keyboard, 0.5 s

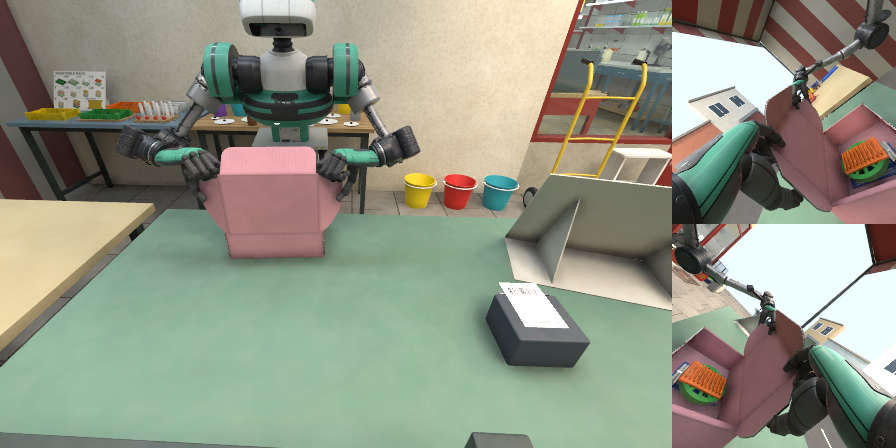R -290 318 669, 55 79 -28, 80 -59 -8, 45, tips 12 5 124, 15 87 125, 6 44 75, -9 41 66, -21 39 59. L -21 321 674, -54 79 -29, 79 59 14, 45, tips 15 -6 124, 17 -87 126, 6 -45 74, -10 -40 66, -21 -39 60. Base. Camera 1297, 0 53 85, 100 -1 0

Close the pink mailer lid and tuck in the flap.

R> d10 f2 w11 i4 e18 l6 x3 thumb 3 2 1 middle 0 -1 0 L> a11 f3 w11 i4 q18 j6 x1 index -2 -1 -1 middle 0 1 1
